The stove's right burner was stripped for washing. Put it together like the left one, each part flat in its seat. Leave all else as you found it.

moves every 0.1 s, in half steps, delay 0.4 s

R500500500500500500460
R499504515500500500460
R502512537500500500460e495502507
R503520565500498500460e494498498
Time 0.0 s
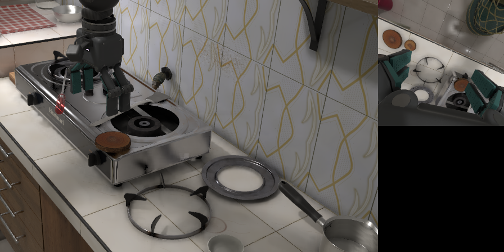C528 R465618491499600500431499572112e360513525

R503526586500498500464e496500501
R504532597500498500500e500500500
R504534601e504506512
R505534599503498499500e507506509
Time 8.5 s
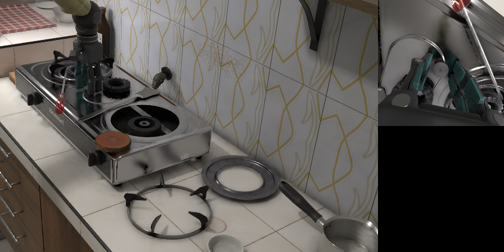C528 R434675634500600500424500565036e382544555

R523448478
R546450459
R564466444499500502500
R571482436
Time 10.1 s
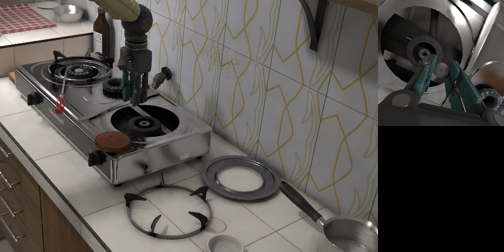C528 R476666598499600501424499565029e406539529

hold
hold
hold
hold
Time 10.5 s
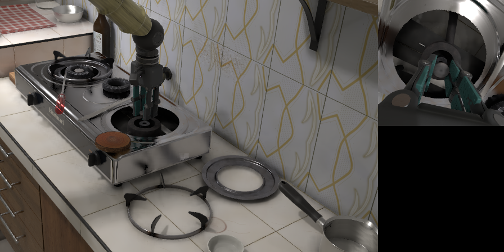C528 R482673592499600500424499565029e412542527

R497498501
hold
hold
hold
R501514498
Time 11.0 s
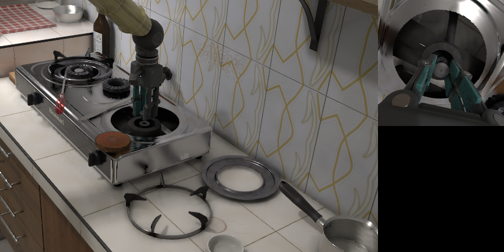C528 R482673592500600500424500565029e412542527

R499528496
R499528496
R501518498
R498510499
R497504501498500499517
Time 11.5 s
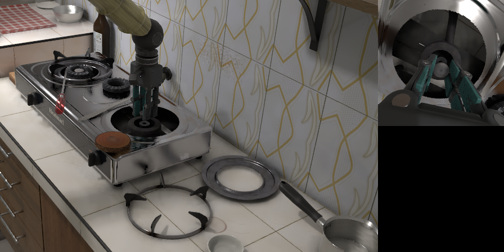C528 R482674592500600500424500565029e412543528

hold
R500500500500500500500
hold
R500496500
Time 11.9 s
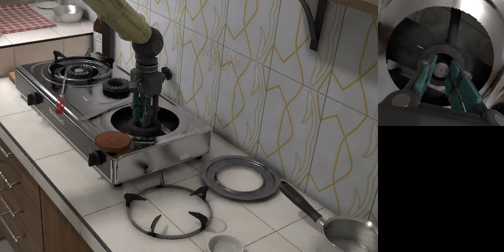C528 R482678591500600500424499565029e413545528

R501474498500502500500
R508452494500506500521
R535440474498514499500
R563444454498522499500
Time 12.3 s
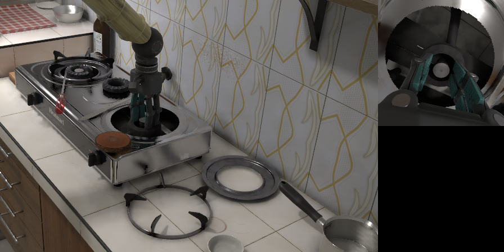C528 R482678591500600500424500565046e413545529

R582460442498524499500
R586478437496524499500
R589488436496526499500
R588494438497526497500
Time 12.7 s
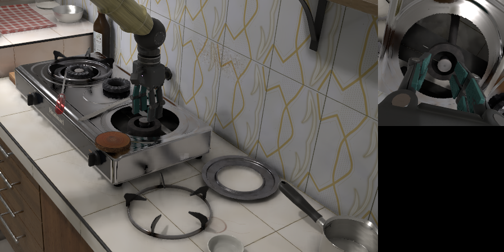C528 R485670589500600499428500569062e412541526

R589502436497524497500
R589508436497524497500
R589514436499526497500
R586520437498526499500
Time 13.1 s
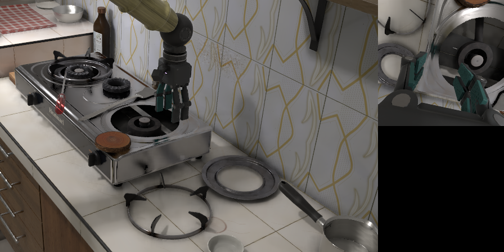C528 R504664576500600498442502582067e418544521

R586526437496524499500
R585534441497524497500
R580544443497524497500
R574554446497524497500
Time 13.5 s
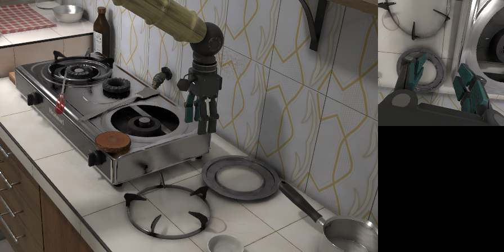C528 R524665562501600496459504591067e427552517

R565570453497524497500
R551578463497524497500
R529570478499520497500
R512552491499512497500
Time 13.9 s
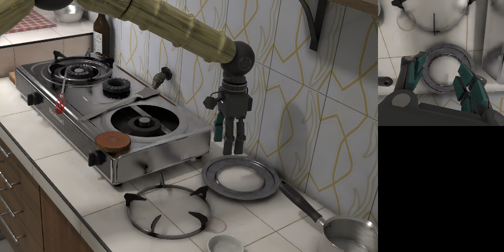C528 R542672549500600493477506597067e438567514

R503524499499506497500
R499506502
hold
hold
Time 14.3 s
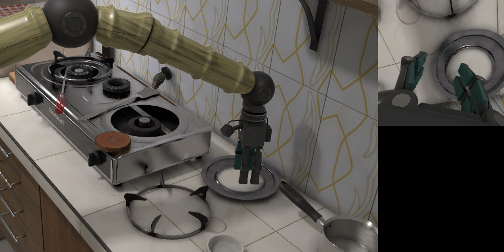C528 R554688540499600491494508599067e447584513

R497516501
R497532501
R497540501
R497536501
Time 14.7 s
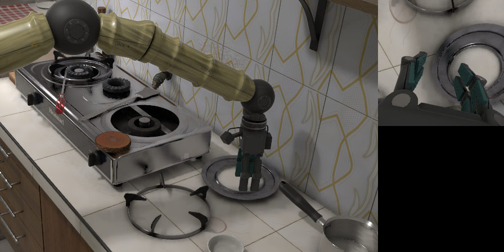C528 R554692540500600491497509600067e448587514

R498526499
R500516500
R499510502
R497506501
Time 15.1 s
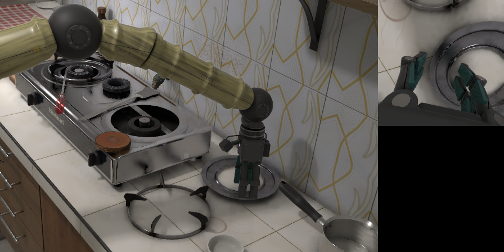C528 R554699540500600491497509600067e448590514

hold
hold
R500498500500500500469
R500500500
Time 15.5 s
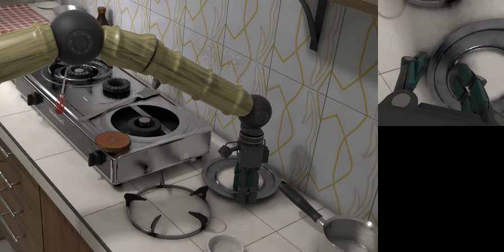C528 R554702540500600491497509600067e449593515

hold
hold
R497496501
R497476501
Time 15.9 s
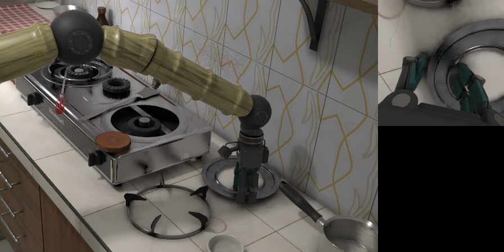C528 R554702540500600491497509600055e449593515

R500452500
R498422499
R497404501
R497396503
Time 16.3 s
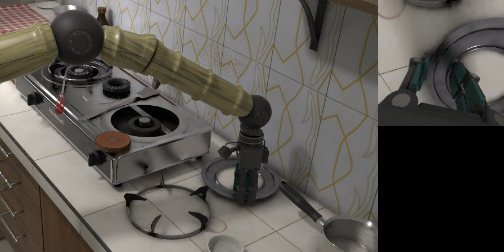C528 R554702540500600491497509600050e449593515

R490400505
R465414515500498500500
R437430527500496500500
R420444535500496500500
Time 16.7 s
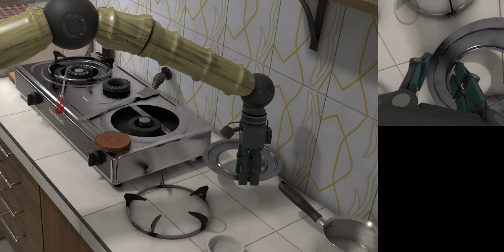C528 R554685540500600491497509600050e447584514

R414458539500496500500
R411470541499496502500
R409478542499496502500
R406482543499496502500
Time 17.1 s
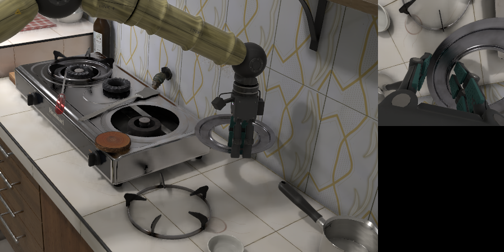C528 R545668544501600491495509599050e439568514

R404484542499496502500
R406490543499496502500
R406496543500496500500
R409506542500496500500
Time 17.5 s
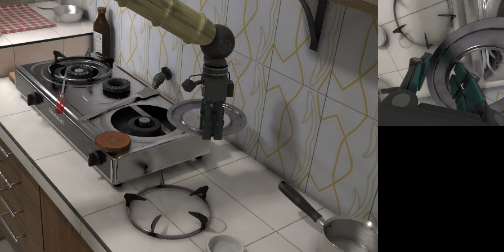C528 R525662553501600491492509599050e426551519

R409512542499496502500
R414528539499496502500
R427540533501496503500
R452544521502496501500
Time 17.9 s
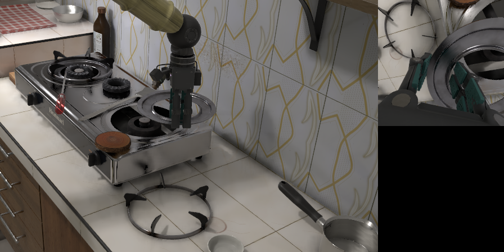C528 R505661562502599490488510599050e412541524

R477540511
R492524504
hold
hold
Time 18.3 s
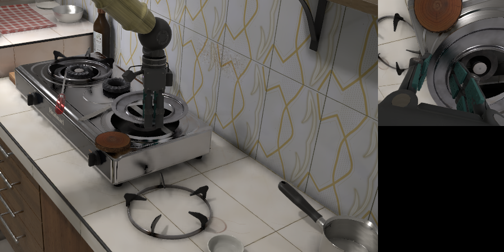C528 R488667570502599490485510598050e403537530

hold
R500512500
R500524500
R499524502
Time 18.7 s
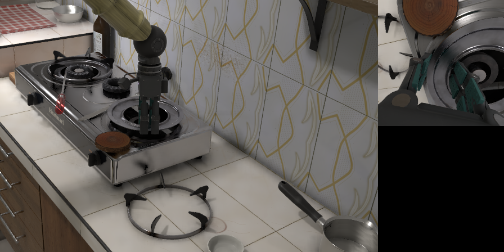C528 R486672571502599490485510598050e403538532

R499514502
R498508499
R498504499500500500512
hold
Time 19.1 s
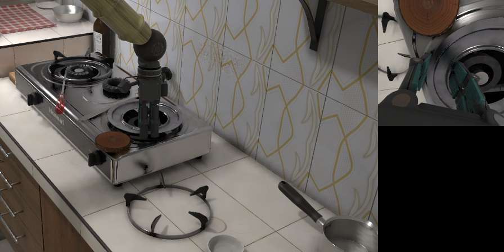C528 R486675571502599490485510598050e404539533

hold
hold
R500496500
R499478502
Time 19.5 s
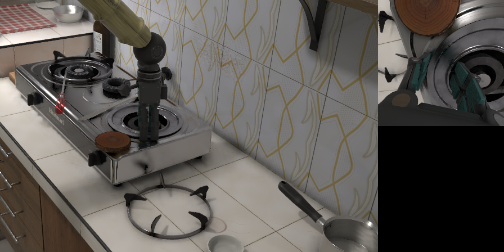C528 R486677571502599490485510598061e404541534

R495460509500500500540
R483452536502500501540
R471458568502502501540
R465470585502502501532
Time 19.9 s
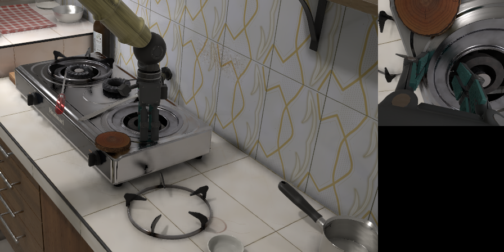C528 R486676571502599490485510598062e404541534

R462480590504502501500
R462484590
R462486590504502499500
R461490592504502499500
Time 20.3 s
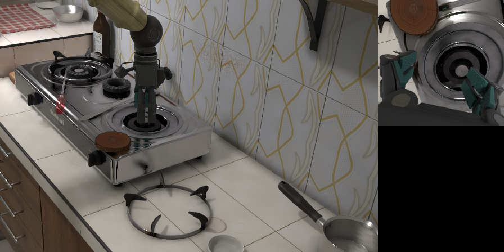C528 R482667581502600491486509599108e399537535

R461492592506502502500
R462494590
R462496590504502501500
R461498592504502499500
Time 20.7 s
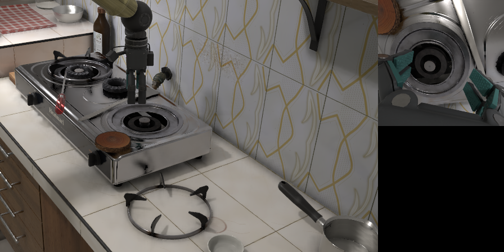C528 R474664601501600494487506599108e393540543

R461498592506502500500
R462504590e494530530
R466506583504500501500e505530523
R473512563504502501500e506526519
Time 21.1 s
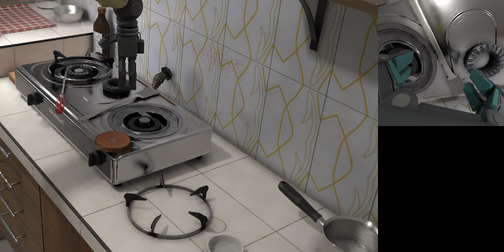C528 R465663621500600496488504599108e388544552

R482514540e502518513
R489510519
R498502506
hold
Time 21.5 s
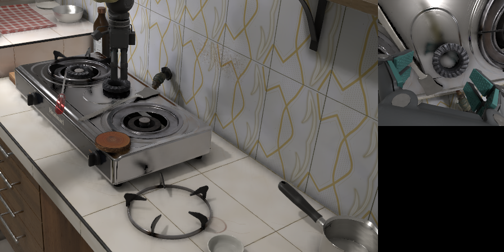C528 R457664640500600498489501599108e386551559

hold
hold
hold
R501516498
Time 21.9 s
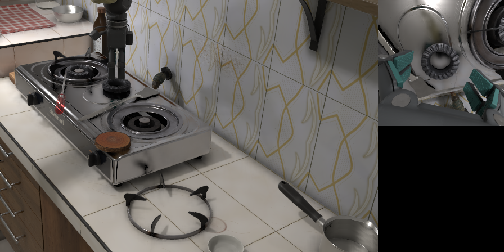C528 R456665643500600499490501599108e386554561

R501532498
R501538498
R501534498
R498528499
R498520499
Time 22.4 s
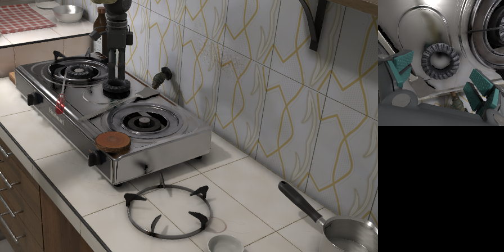C528 R456666643500600500490500599108e387554561

R500512500
hold
hold
R498498499501500498467
